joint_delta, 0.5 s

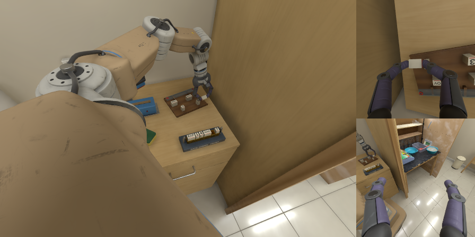R joints 105 136 -45 142 -52 50 -160, 220 -380 445, 76 48 -44, 53 -85 0, 126, tips 0 -74 146, 0 74 147. L joints 90 48 -112 50 -59 21 84, 492 492 74, 19 -13 -97, -95 23 -22, 25, tips 0 21 146, 0 -20 146. Torso joints 525. Base. Head 58 50. Camera 58 66 591, 34 55 -76, 85 -53 0

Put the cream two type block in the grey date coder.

R500500499500500500499500 L580451370653487424107485t500486495i500521492 B500500500 E500500
